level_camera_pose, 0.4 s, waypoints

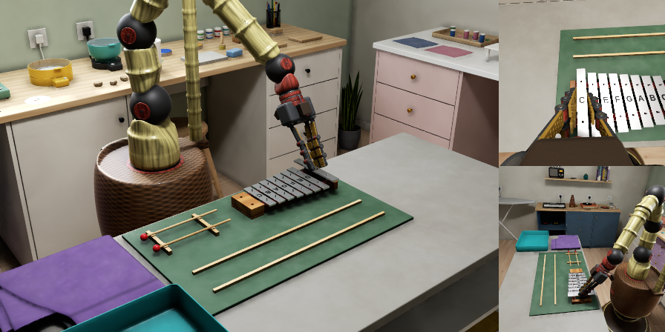R 171 715 1498, 33 83 -44, -80 0 -60, 21. Base. Camera 789, -1 44 90, 100 1 0
R543679624533583456420500440021 B500500500

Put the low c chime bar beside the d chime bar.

R542679625533584457420500440013
